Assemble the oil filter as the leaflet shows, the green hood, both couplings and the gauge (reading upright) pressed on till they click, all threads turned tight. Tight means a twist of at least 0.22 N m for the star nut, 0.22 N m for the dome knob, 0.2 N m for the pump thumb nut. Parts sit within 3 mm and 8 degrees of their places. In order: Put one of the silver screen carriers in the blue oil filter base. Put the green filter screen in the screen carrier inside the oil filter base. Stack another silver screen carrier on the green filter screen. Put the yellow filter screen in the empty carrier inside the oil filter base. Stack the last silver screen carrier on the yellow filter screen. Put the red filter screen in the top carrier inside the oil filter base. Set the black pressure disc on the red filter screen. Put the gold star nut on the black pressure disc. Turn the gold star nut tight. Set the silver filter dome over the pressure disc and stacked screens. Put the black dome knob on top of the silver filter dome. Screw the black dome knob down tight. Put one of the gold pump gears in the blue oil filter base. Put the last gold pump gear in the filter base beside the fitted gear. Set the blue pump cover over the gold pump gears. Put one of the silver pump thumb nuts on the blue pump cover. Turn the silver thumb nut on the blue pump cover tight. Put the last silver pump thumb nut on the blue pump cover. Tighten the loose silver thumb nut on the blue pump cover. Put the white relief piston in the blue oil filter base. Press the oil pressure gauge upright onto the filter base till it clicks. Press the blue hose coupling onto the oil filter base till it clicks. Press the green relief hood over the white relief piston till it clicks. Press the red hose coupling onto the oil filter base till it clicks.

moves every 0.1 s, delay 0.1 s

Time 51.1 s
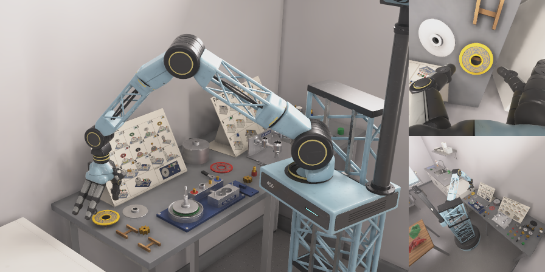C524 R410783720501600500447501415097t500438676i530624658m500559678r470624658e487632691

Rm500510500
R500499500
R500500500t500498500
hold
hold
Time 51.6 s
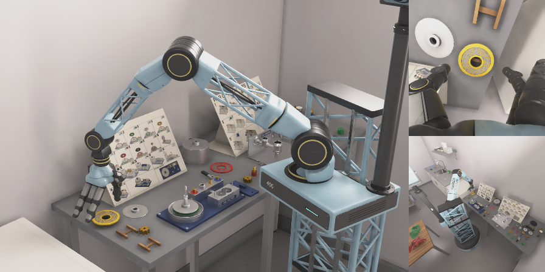C524 R410785720501600500447501415119t500428676i530623659m500570679r470623658e486634692

hold
hold
R500510500
R499520501500501501500
R499527501
R499525501
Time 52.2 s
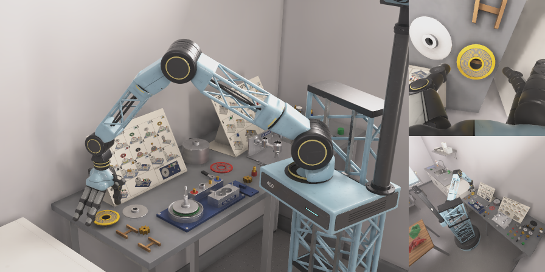C524 R409791720500600500446500416120t500427676i530623659m500570679r470623658e484636692

R500519500
R500513500
R500506500
hold
hold
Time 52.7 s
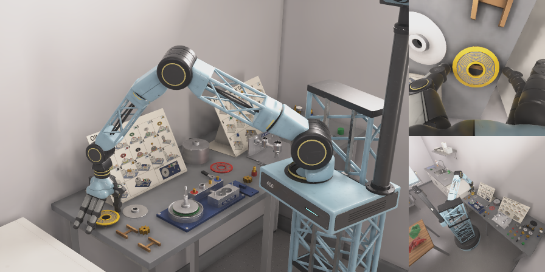C524 R409798720500600500446500416120t500427676i530623659m500570679r470623658e481642694

Rt500504500m500500499
Rt500507500m500496500
Rt500506500
Rm500495500
Rm500496500
Rm500496500
Rt500502500m500495500
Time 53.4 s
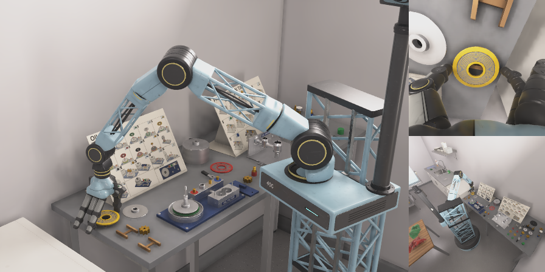C524 R409798720500600500446500416108t500433676i530623659m500565678r470623658e481642694

Rt500503500m500495500
Rt500504500m500495500
Rm500495500
Rt500503500m500495500
Rt500501500i500501499m500496500r500501499
Rt500505500i500499501m500491500r500498501
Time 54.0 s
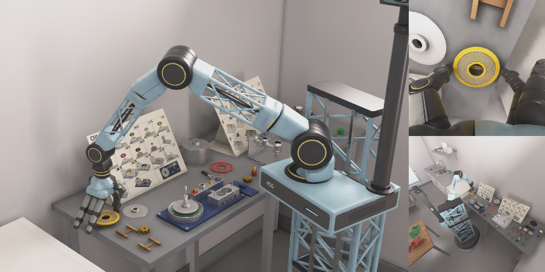C524 R409798720500600500446500416100t500436676i530623659m500559678r470623658e481642694

Rt500509501i500495505m500485500r500494505
Rt500510501i500491507m500484500r500491507
Rt500512500i500491507m500483499r500493506
R500499500i500492506m500483499r500495504
R500493500i500492505r500497502
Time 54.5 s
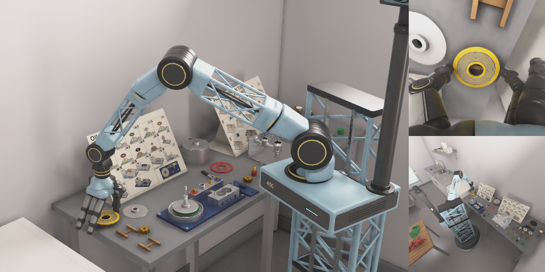C524 R409798720500600500446500416097t500437676i530614666m500557678r470611668e481642694

R501486500i500492505
R507481500i500493504
R515477501i500492504r500498501
R529471504499502500500e521467498
R541465505499504500500i500494503r500497502e529459497
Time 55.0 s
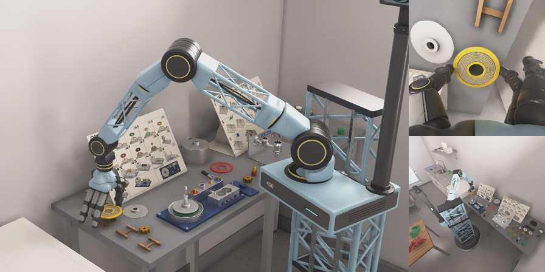C524 R413790721499600500446500416097t500437676i530602673m500557678r470608670e485635693

R551462506500506500500i500494503r500496502e534455498
R555463506500506499500
R558466507500507499500
R559469508500507499500i500498501r500497502
R561473507500508499500r500496502
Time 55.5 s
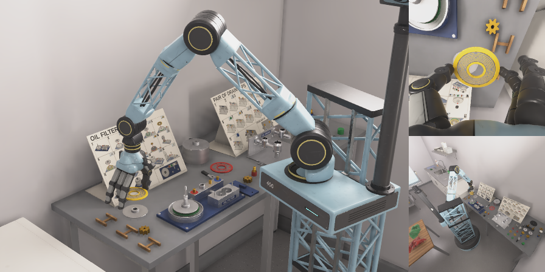C524 R440772724498600500437499422097t500437676i530596676m500557678r470603673e503613693

R562476507500507498500
R563480508500507498500
R562483508500506499500r500498501
R557488507500505499500
R548493506500504499500
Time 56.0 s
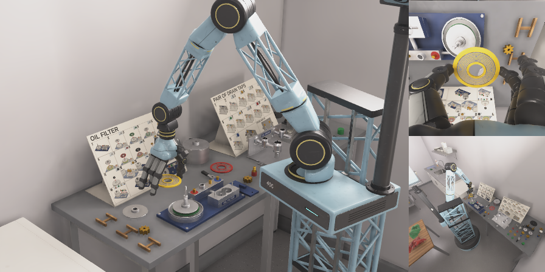C524 R472761727498600500429499430097t500437676i530595676m500557678r470599675e524596693

R535499504
R523503503
R512509502
R504513500
R500510500500501499500
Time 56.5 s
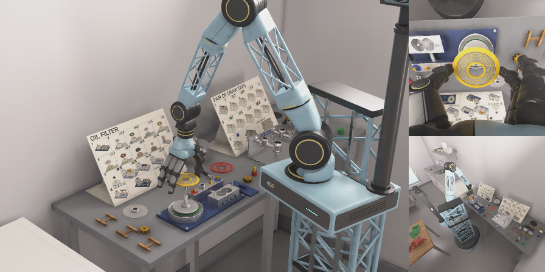C524 R485762729499600500427499432097t500437676i530595676m500557678r470598675e533592696

hold
hold
hold
hold
R500513500501500500500
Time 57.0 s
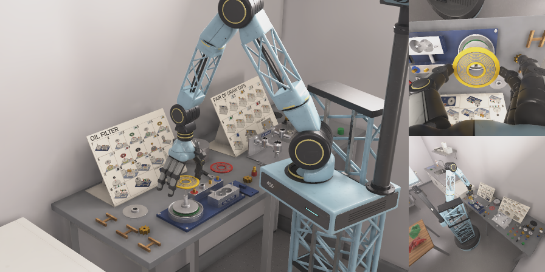C524 R485764729500600500426500433097t500437676i530595676m500557678r470598675e530593696

R500527500502500499500
R499539500e467523510
R499541500e468525515
R501538500e472524519
R501532500e478521519
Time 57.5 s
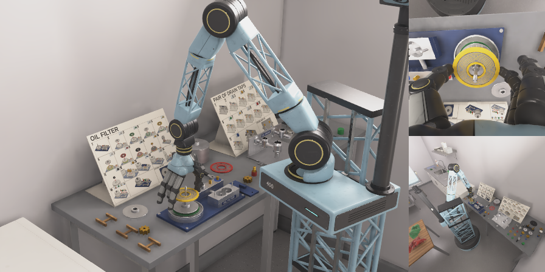C524 R485780729501600502426502433097t500437676i530595676m500557678r470598675e519601700

R500524500e485516515
R501516500e491511510
R501507500e496505505
Re499501503
hold
